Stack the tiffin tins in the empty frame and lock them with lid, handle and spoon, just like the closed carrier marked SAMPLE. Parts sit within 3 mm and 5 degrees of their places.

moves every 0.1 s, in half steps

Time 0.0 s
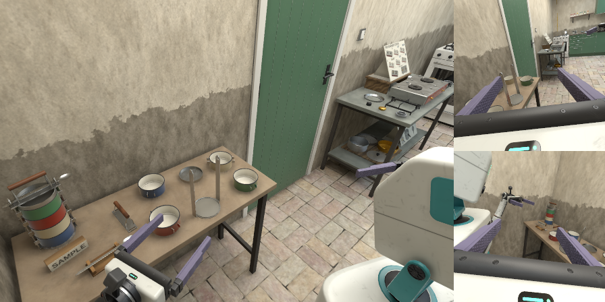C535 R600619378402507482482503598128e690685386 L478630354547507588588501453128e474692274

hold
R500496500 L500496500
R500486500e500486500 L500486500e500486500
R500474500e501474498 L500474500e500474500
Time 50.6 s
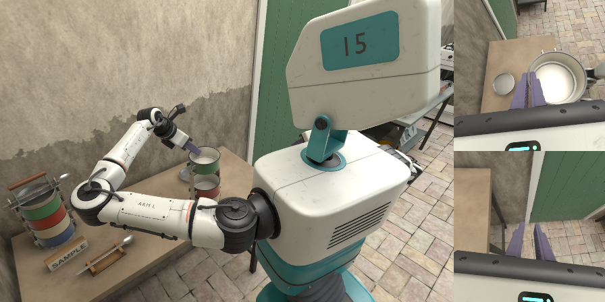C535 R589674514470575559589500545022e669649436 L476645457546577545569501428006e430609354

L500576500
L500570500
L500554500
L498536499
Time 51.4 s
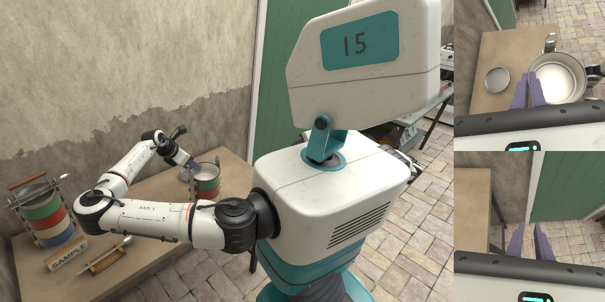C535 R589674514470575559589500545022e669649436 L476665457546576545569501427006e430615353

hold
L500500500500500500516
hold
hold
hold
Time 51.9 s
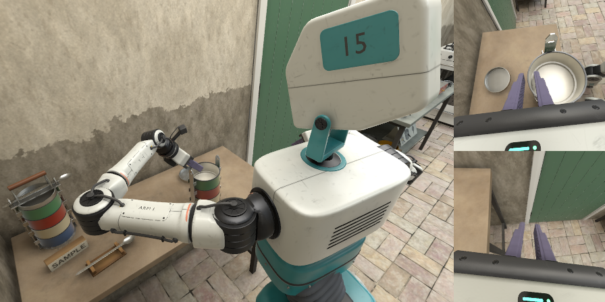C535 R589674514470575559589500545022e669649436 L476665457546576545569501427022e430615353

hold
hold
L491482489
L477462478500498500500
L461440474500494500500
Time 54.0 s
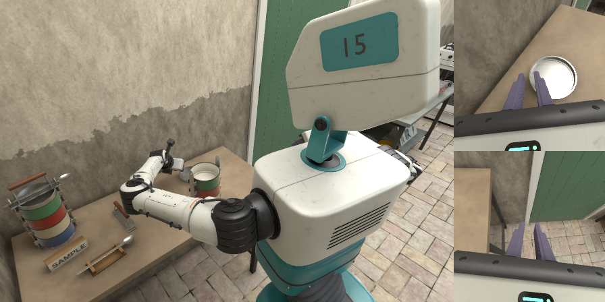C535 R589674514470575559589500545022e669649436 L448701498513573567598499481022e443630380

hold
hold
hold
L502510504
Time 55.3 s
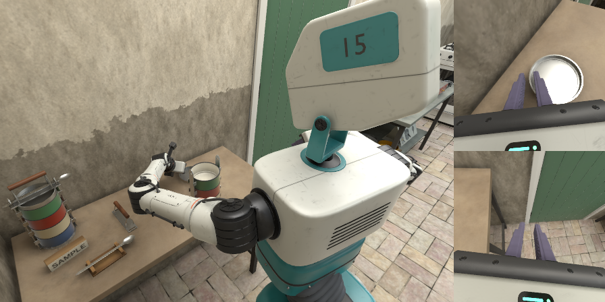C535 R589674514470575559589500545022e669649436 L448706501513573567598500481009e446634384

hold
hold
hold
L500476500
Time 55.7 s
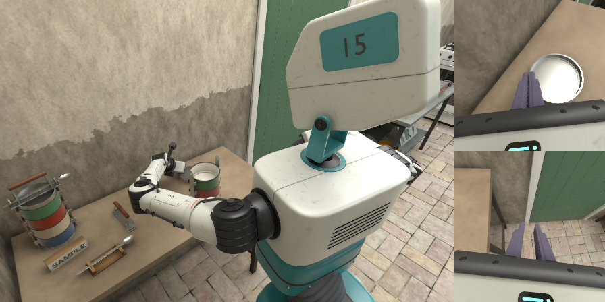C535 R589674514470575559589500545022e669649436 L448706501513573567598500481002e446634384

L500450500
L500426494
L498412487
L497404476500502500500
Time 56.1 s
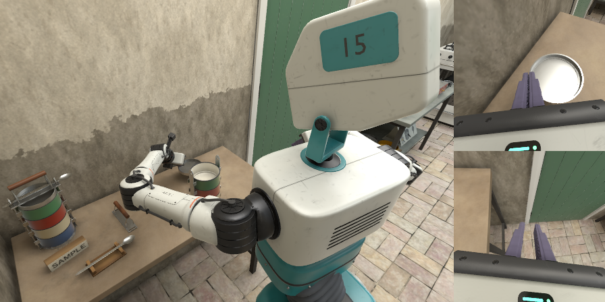C535 R589674514470575559589500545022e669649436 L448694500513573567598500482002e442626381

L496404465
L494406458500504500500
L493406457
L495406454498504499500e478454455
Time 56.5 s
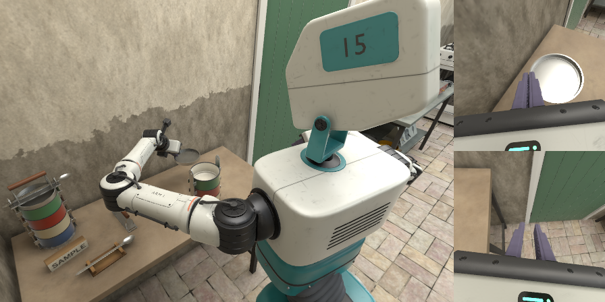C535 R589674514470575559589500545022e669649436 L447671491513573567598501480002e435616371

L499408452e481458455
L507414446498504499500e483466449
L515422439e486468446
L528432431500504500500
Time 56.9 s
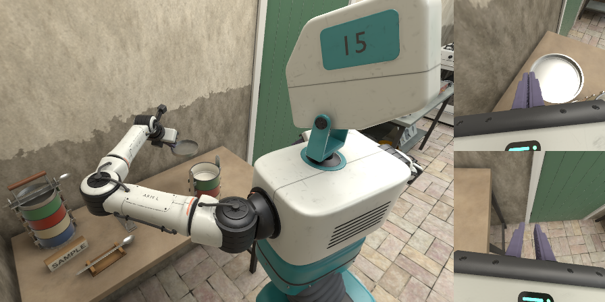C535 R589674514470575559589500545022e669650436 L448652479514573567598501478002e432608360

L543446426500504500500
L554460422500504500500
L562476422498504499500
L564486426498504499500
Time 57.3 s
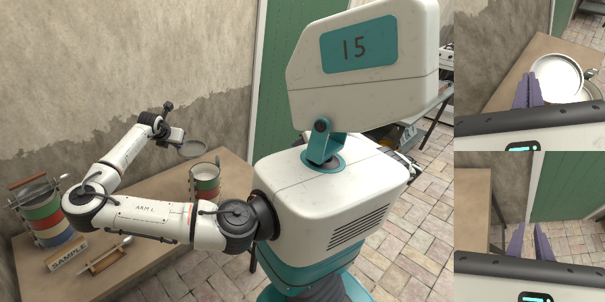C535 R589674514470575559589500545022e668650437 L459643463515573567597502476002e430605346

L563492433499504502500
L551498447e499494465
L535500462498504499500
L520500480
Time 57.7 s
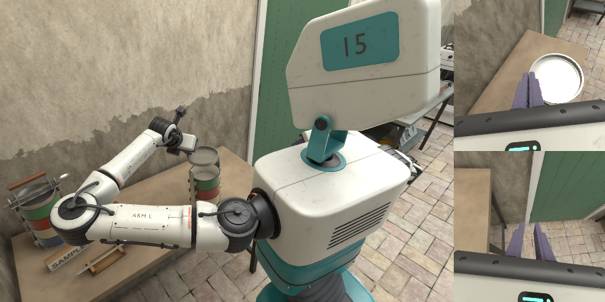C535 R589673514470575559589500545022e669649436 L469642452516573567597503474002e430605338

hold
hold
hold
L500516500502500501500
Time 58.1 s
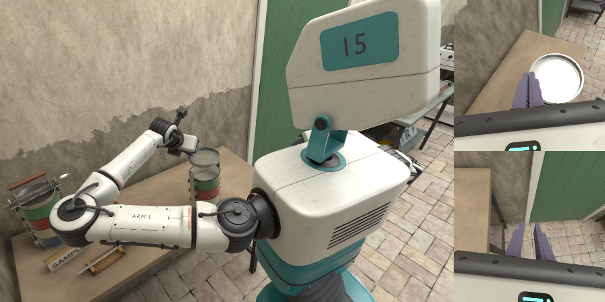C535 R589674514470575559589500545022e669649436 L470642450517573566596502473002e430605338

L502534501502500504500
L502546501
L501548498
L500540497
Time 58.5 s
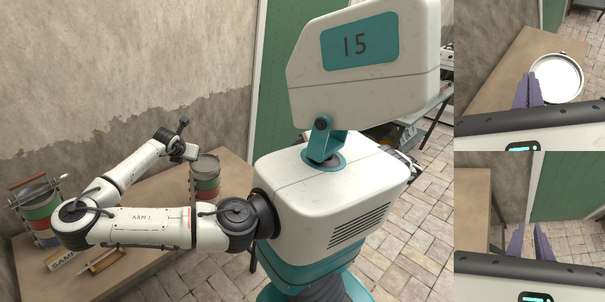C535 R589674514470575559589500545022e669649436 L471651450515573566596504473002e429607337

L500530500
L500522500
L500518500
hold
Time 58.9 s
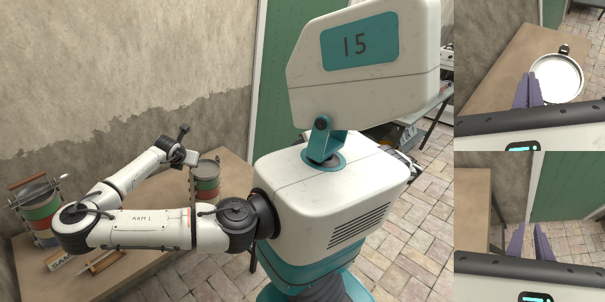C535 R589674514470575559589500545022e669649436 L471656450516573566596504473002e429609337

hold
hold
L500500500500500500518
hold
hold
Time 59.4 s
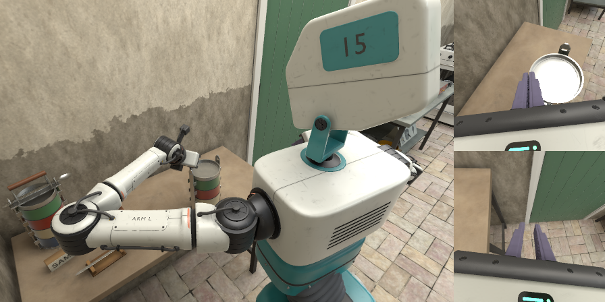C535 R589674514470575559589500545022e669649436 L470657450515573566596504473004e429609337

hold
hold
hold
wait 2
L498480490500498500500
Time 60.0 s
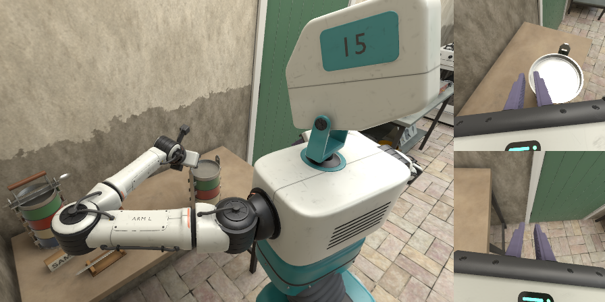C535 R589674514470575559589500545022e669649436 L470656450516573566596504473020e429609337

L493460478500496500500
L476450466500488503500
L459460462500480503505
L441492467500474503500
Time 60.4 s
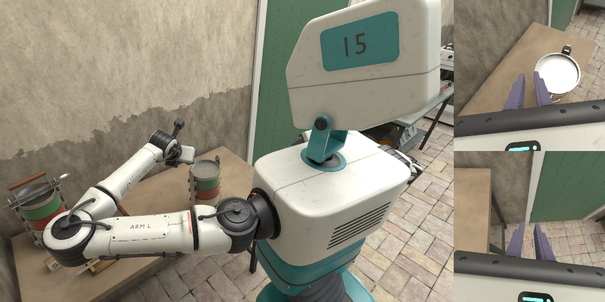C535 R589674514470575559589500545022e669649436 L464647443507573568599506484020e430608329

L429530475499468504508
L422548480496466505500
L422550480496464505503
L422550480498464506500
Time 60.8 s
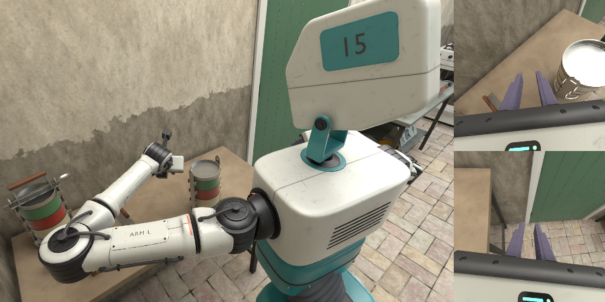C535 R589674514470575559589500545022e669649436 L447657438487574566599509510031e431610323

L423550479499464504504
L423550479497464503500
L422550477496464505503
L422548477496464505500e496502505
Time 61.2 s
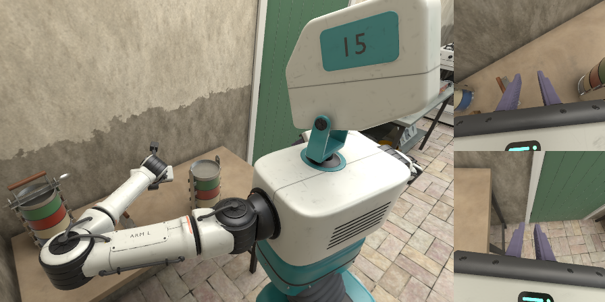C535 R589674514470575559589500545022e669649436 L432667434470575559594511533038e432612322

L425550477496466505503e494500510
L425548477496466505500
L426548476496464505503
L429548475496466505500
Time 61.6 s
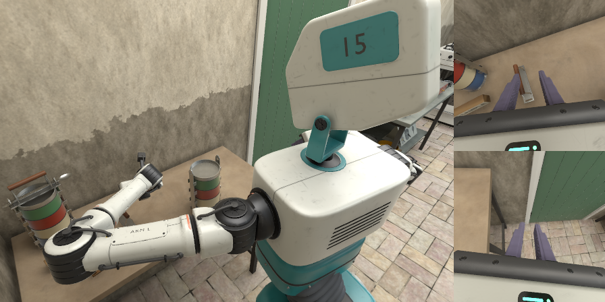C535 R589674514470575559589500545022e669649436 L414679428452575545580515558044e431613325

L435546478497468503500
L449540485497476500500
L466534494497486500500
L483520498
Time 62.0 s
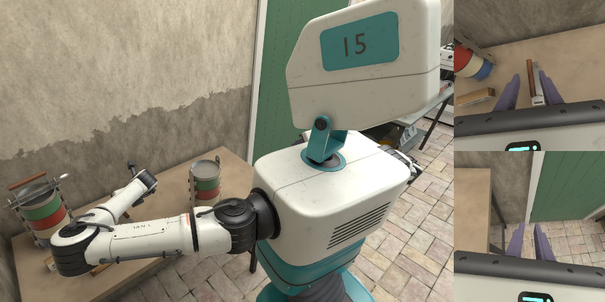C535 R589674514470575559589500545022e669649436 L404687426446576536570517569044e430615329

hold
hold
hold
L493514505
L488530508
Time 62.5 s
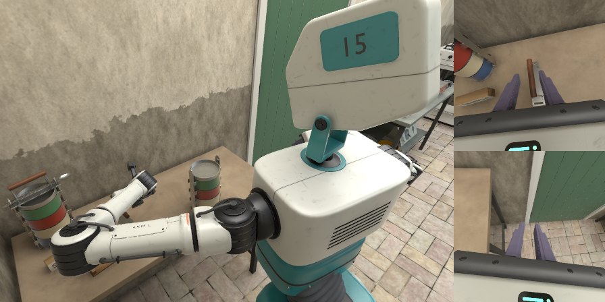C535 R589674514470575559589500545022e669649436 L403688426445576536570517569044e430616330

L487540509
L487540509
L487532509
L489524506
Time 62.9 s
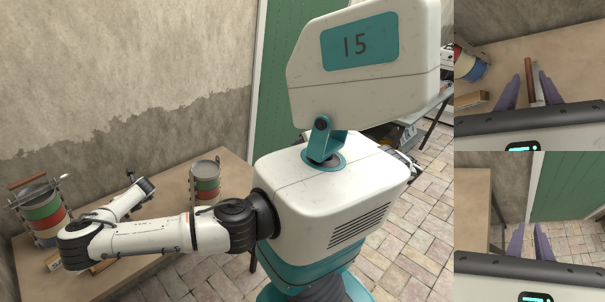C535 R589674514470575559589500545022e669649436 L400697428446576536570517569044e430618334

L495512503
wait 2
L500500500500500500460
L500500500500500500460
L500500500500500500460
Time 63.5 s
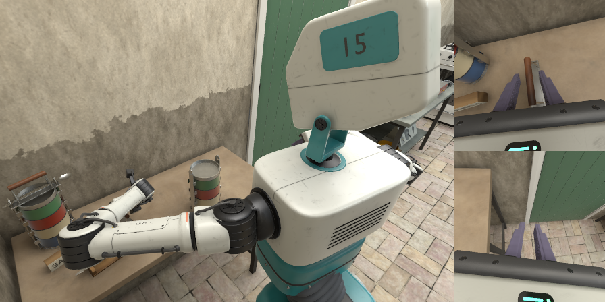C535 R589674514470575559589500545022e669649436 L399698429446576536570517569044e430619335

hold
hold
L500500500500500500473
hold
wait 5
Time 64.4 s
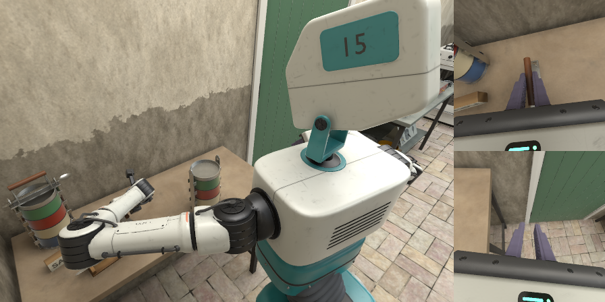C535 R589674514470575559589500545022e669649436 L400698428446576536570517569015e430619335

L502476501500502500500
L503448503500504500500
L512422508500510500500e500472476
L525410514500518500500
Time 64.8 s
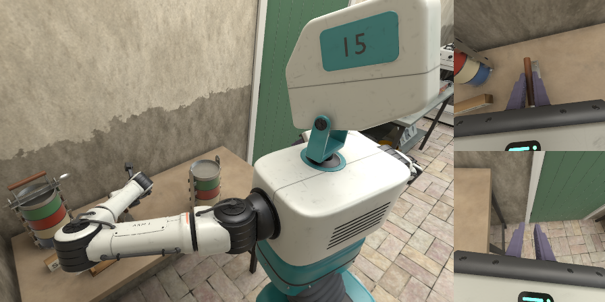C535 R589674514470575559589500545022e669649436 L401688429447576539573517566015e430615332

L544416525500528500500
L558432531500534500500
L565440535500536500500
L568442535500538500500
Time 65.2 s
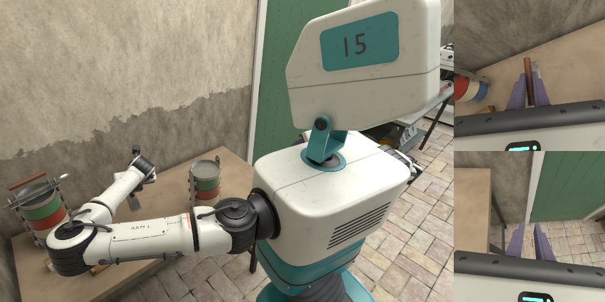C535 R589674514470575559589500545022e669649436 L410674434456576548585517550015e430612328

L566442536502538501500
L568444535500538500500
L568442535500538500500
L568442535500538500500
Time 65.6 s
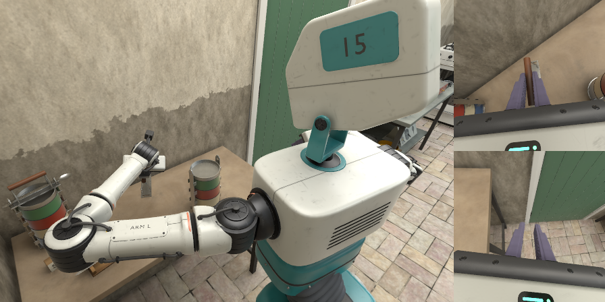C535 R589674514470575559589500545022e669649436 L427660443473575560596518521015e430610329

L569442533501538498500e500478518
L568442532501538498500
L566444531500538500500
L570448529500538500500
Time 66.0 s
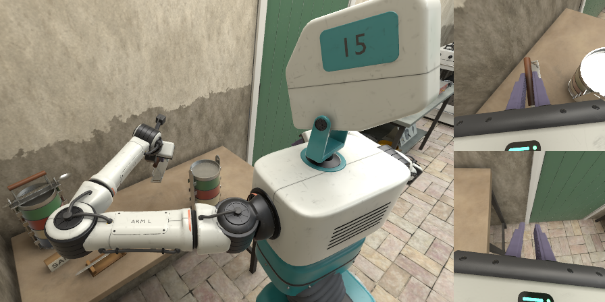C535 R589674514470575559589500545022e669649436 L442647450491576565598518492015e430606334

L570448526500536500500
L571452519500536500500
L572460512500538500500
L575466504501538498500
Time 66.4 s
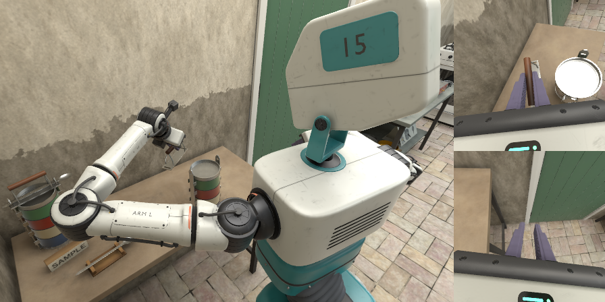C535 R589674514470575559589500545022e669649436 L458637454510576565592518465015e430603341

L578474496501538498500
L580484487500538500500
L581494477500536500500
L579504470500534500500e500498503
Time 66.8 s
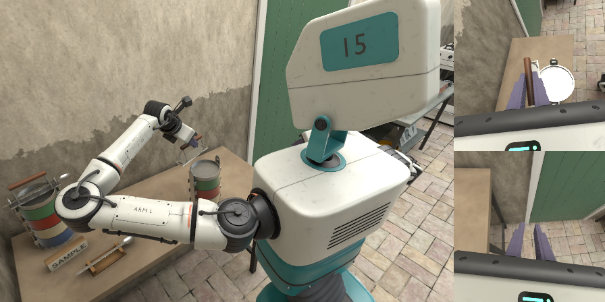C535 R589674514470575559589500545022e669649436 L475633452527575560579518441015e430602344

L562506471498528499500e500496500
L542504478498520499500
L523502488
hold
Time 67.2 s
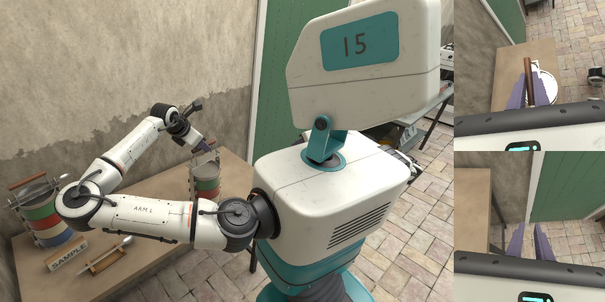C535 R589674514470575559589500545022e669649436 L485634447536576554569517430015e430602344

hold
hold
L500512500
L500524500
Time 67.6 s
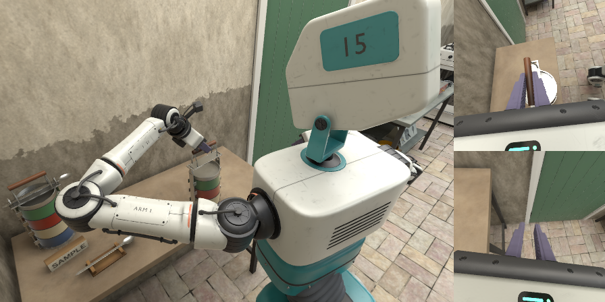C535 R589674514470575559589500545022e669649436 L485636447536576554569517430015e430602344

L500526500
L500522500
L500522500
L500522500
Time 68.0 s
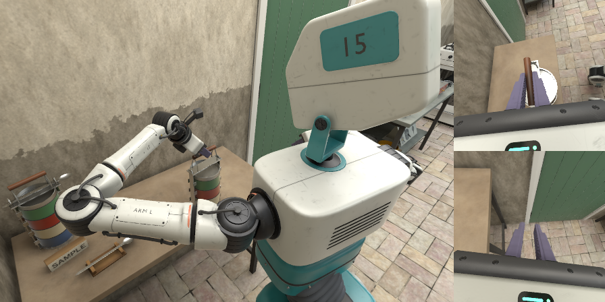C535 R589674514470575559589500545022e669649436 L485641447536576555569517430015e430604344

L500522500
L500520500
L500512500
hold
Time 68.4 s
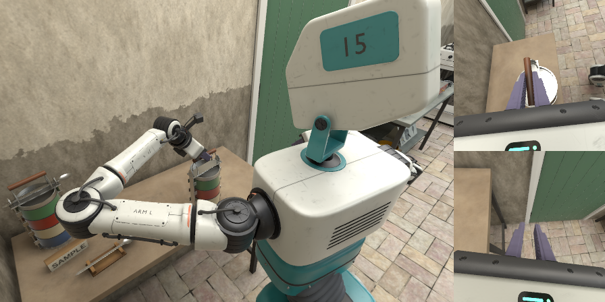C535 R589674514470575559589500545022e669649436 L485644447536576555569518430015e430605343

hold
L500502500500500500523
hold
hold
L500500500
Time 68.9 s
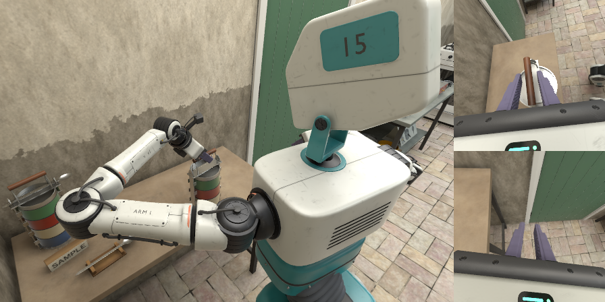C535 R589674514470575559589500545022e669649436 L485644447536576555569518430038e430605343

hold
hold
L494480492
L486458483500500500504
L472442468
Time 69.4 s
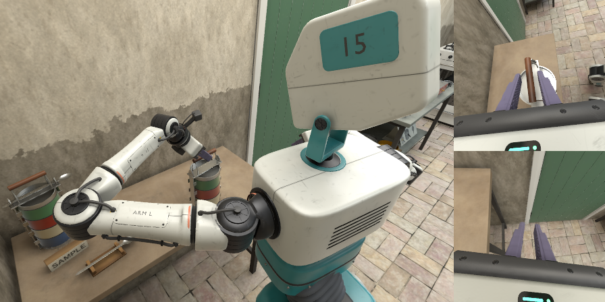C535 R589674514470575559589500545022e669649436 L484640445536575555569518430038e430605341

L457444458497500500511
L440476451496500499500
L427516447493500499500
L424546450493498499500
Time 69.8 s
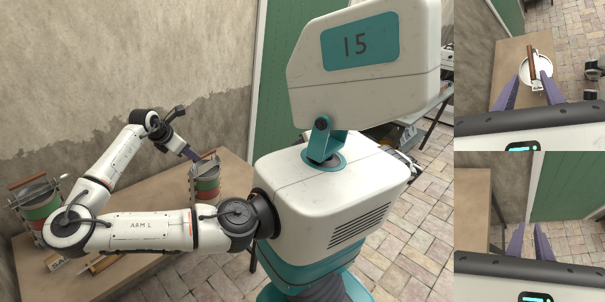C535 R589674514470575559589500545022e669649436 L472635435536577553570516430049e430606330

L429560454493498499500
L430566455493498499500
L433568455493498499500
L434568457493498499500
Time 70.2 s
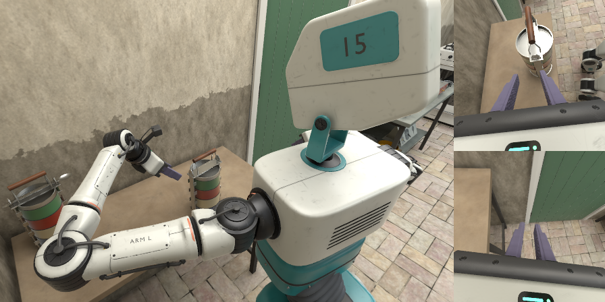C535 R589674514470575559589500545022e669649436 L456649425536579550571511430049e433610318

L434568457493498499500
L433570455493498499500
L433570455494500500500
L434570457494500500500
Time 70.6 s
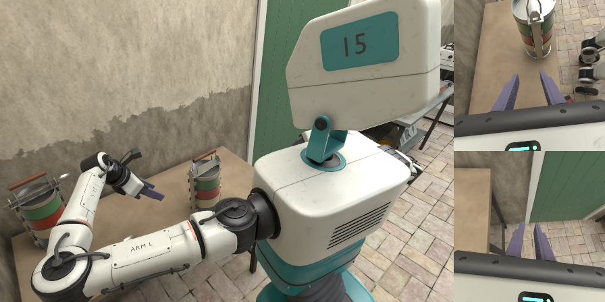C535 R589674514470575559589500545022e669649436 L442664415537580546571508430049e435611311

L434568457493498499500
L434568457493498499500
L434568457494498500500
L434570457494498500500
